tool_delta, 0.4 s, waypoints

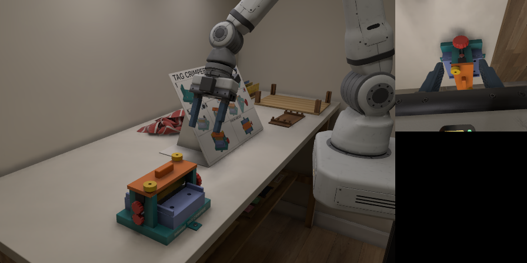R 23 265 778, -23 91 -35, 84 0 -54, 60. Base. Camera 437, 1 34 94, 100 -2 0

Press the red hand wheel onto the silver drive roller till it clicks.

done
